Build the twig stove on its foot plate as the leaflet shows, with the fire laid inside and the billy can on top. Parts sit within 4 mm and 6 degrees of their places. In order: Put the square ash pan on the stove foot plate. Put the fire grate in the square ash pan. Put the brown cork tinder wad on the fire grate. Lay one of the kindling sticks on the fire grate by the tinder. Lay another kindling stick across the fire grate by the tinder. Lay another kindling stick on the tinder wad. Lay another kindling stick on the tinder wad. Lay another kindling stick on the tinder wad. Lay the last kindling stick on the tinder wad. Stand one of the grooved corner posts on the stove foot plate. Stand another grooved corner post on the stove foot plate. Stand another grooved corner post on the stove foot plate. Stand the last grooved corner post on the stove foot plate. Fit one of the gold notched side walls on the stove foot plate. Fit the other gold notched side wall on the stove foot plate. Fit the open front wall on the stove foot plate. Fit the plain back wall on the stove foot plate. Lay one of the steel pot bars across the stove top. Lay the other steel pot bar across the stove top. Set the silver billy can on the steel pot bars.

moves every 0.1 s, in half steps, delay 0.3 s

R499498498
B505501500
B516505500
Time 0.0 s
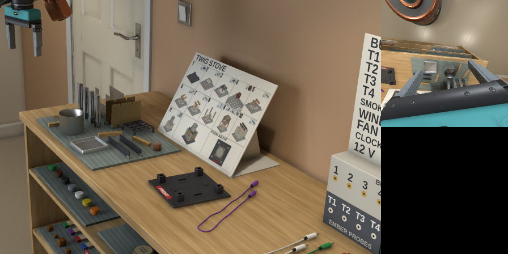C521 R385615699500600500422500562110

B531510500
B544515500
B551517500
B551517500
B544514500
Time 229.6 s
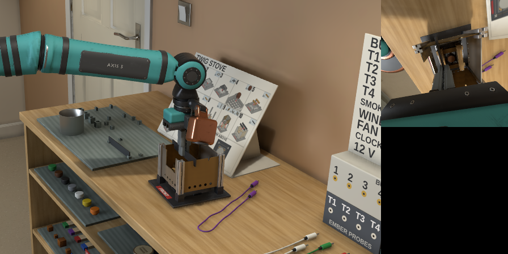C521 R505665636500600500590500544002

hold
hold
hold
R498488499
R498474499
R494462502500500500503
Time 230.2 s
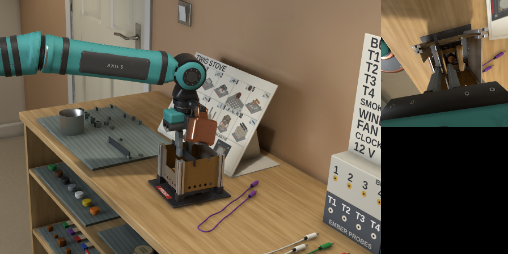C521 R505665636500600500590500544017

R491458507
R479464522
R464472541500498500500
R445482565500496500500
R430494584500496500500
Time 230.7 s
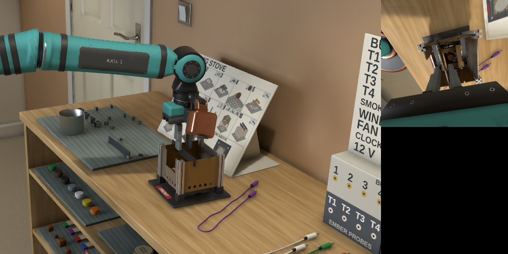C521 R504660637500600500590500544020

R419506599500494500500
R415514604500494500500
R413518605502494499500
R411522605502494499500
R411526605
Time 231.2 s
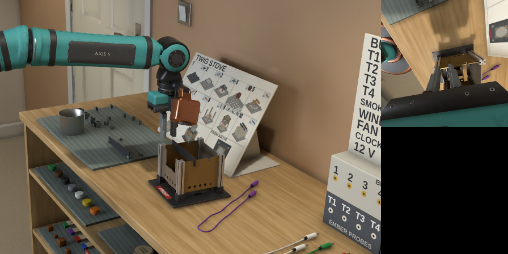C521 R490658654500600499588500547020

R413530605501494502500
R415534604
R415538604501494502500
R417542599502494499500
R420544595
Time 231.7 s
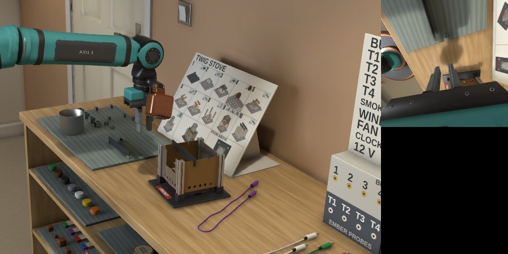C521 R474664674500600499586500550020

R432544579502496499500
R447544564
R464540543
R480534524
R490522509
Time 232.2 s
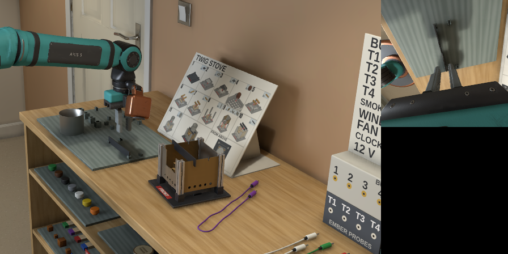C521 R457674695501600499585500553020

hold
hold
hold
hold
hold
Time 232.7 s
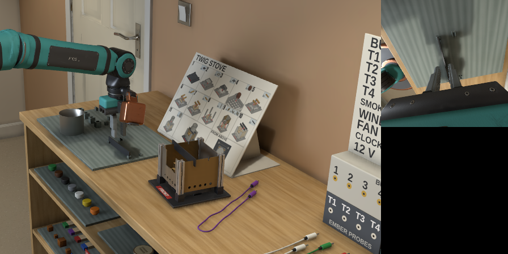C521 R454679698500600500585500553020

hold
R501500498
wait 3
R498508501500498500500
R498520501
R498534501
R498540499
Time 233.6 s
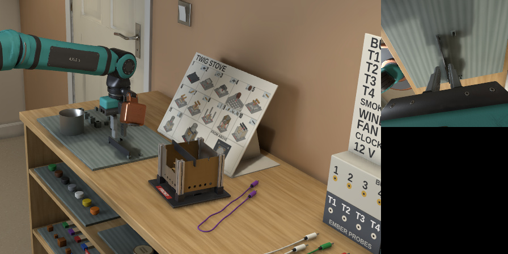C521 R455679698500600500584500554020

R498536499
R498530499
R498522499
R500514500
R500508500
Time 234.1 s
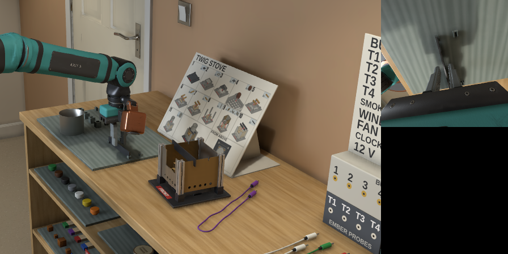C521 R454687698500600500584500554020

hold
hold
R498498499500500500480
hold
hold
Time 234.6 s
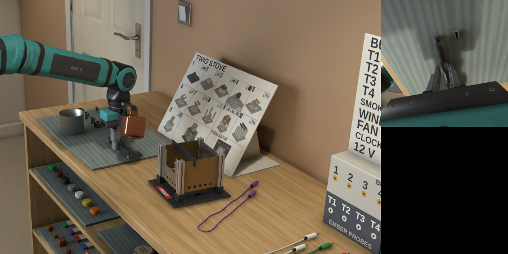C521 R455689698500600500584500554020

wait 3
R499488498
R499478498
R499462498
R503448495
R513428486
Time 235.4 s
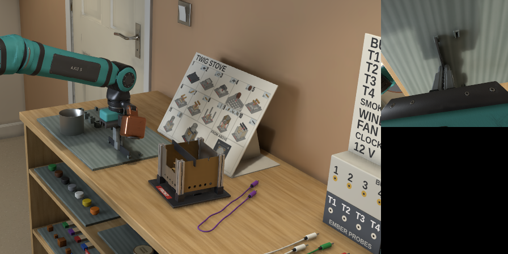C521 R454689698500600500584500554002

R524412473
R544404455500502500500
R560406438500504500500
R577416425500504500500
R585426416500504500500
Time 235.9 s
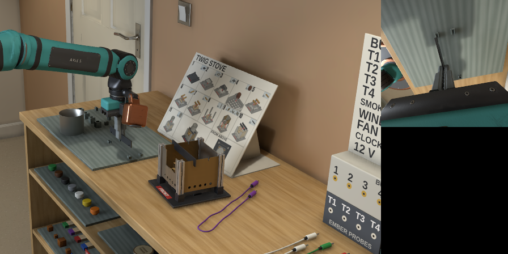C521 R456678697500600500584500554002

R590438411500506500500
R593448408
R596458405499506498500
R598464403499506498500
R598470403499506498500
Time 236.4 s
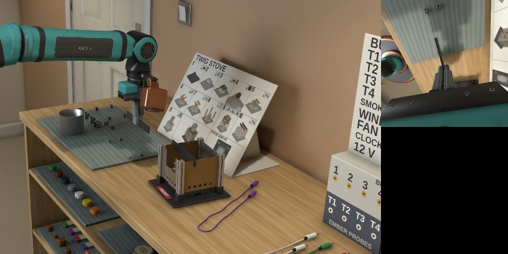C521 R474660680499600501586500551002

R597476401498506499500
R600482402498506499500
R600490402498506499500
R593500408
R583508417499504498500
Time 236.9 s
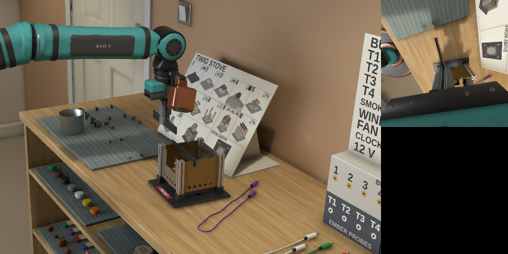C521 R493653662499600501588500548002

R563520435
R544526455499504498500
R522530475
R509528489
R501518498
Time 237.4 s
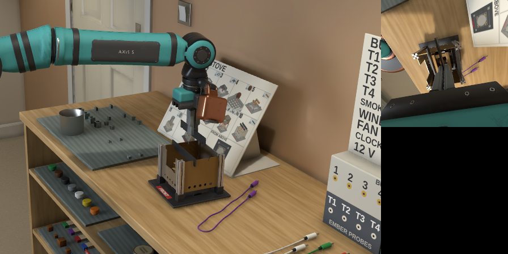C521 R513654643500600501589500545002

hold
hold
hold
hold
hold
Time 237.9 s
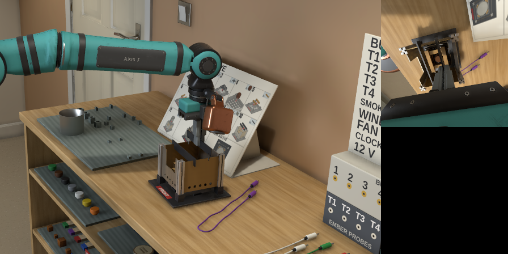C521 R515659641500600500590500544002

hold
R496496501
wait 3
R496498499
R496502499498500501500
R494506500
R496508501
R496508501
R498508499
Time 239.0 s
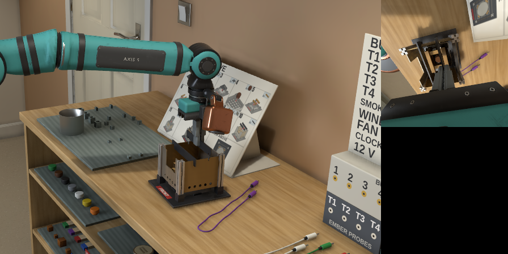C521 R515659641500600500590500544002

R498510499
R498510499
R496510501
R496510501
R498512501
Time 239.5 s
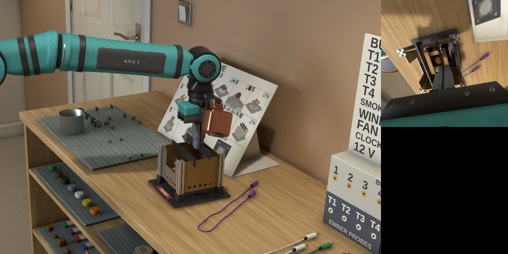C521 R515662641500600500590500544002

R498510499
hold
hold
R498496501
hold
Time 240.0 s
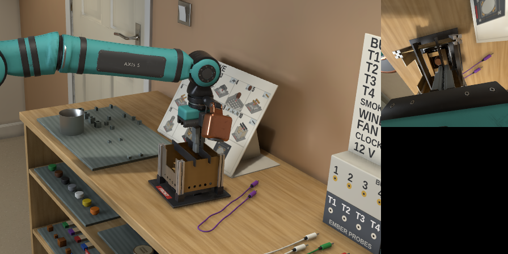C521 R515665641500600500590500544002

hold
hold
hold
hold
R496498499500500500515
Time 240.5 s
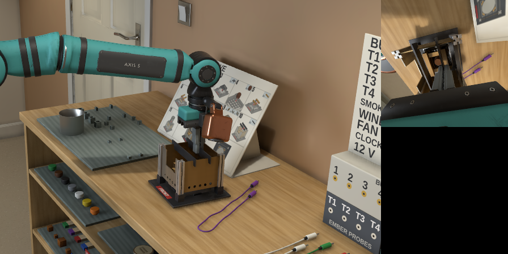C521 R515665641500600500590500544002

hold
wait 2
R498492499
R498480499
R496468501
R493460504
